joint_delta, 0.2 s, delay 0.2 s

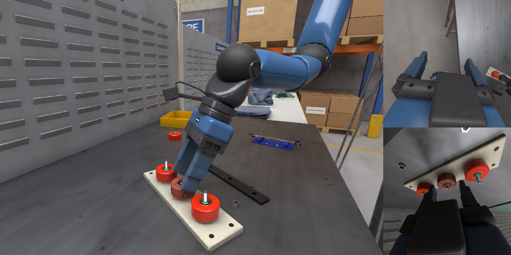R joints -23 22 73 -11 -71 -154, 627 -26 53, 43 -1 -90, 2 100 0, 58. L joints 28 8 137 0 -115 5, 444 408 284, 45 24 -86, 53 -85 4, 94. Torso joints 785. Base. Camera 722 308 248, -29 -91 -28, -95 31 0

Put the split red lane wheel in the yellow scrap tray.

R500502470498529506500 B500500500
